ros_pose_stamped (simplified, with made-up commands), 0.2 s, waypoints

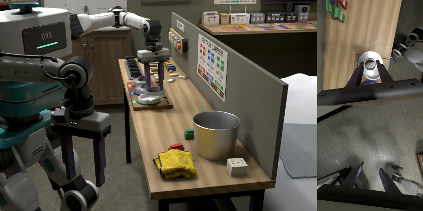R 549 -347 128, 0 0 -100, -100 -9 0, 70. L 356 397 99, 5 -3 -100, -61 -79 -1, 47. Base. Camera 1042 -943 606, -42 83 -36, 90 45 0
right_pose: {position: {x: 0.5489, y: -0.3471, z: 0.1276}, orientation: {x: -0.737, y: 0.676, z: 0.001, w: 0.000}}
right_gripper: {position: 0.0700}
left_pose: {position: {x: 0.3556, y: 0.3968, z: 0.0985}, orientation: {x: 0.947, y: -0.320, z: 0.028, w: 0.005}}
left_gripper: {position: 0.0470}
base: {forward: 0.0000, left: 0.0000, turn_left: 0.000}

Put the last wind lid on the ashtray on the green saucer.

right_pose: {position: {x: 0.5487, y: -0.3474, z: 0.1277}, orientation: {x: -0.740, y: 0.673, z: 0.000, w: 0.002}}
left_pose: {position: {x: 0.3228, y: 0.4165, z: 0.0965}, orientation: {x: 0.962, y: -0.270, z: 0.024, w: 0.009}}
left_gripper: {position: 0.0371}
